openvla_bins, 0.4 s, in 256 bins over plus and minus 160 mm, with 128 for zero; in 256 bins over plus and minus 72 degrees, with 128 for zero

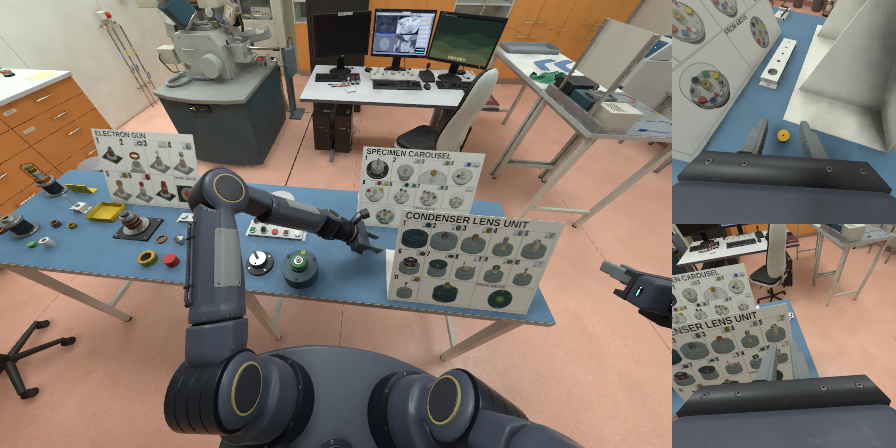R 535 87 440, 23 -25 94, 96 21 -18, 18. L 146 67 820, 77 31 56, 14 77 -62, 45. Base. Camera 729, 0 -64 -77

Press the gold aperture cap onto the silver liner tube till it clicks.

128 128 128 128 128 128 41 132 144 147 127 128 128 103 128 128 128
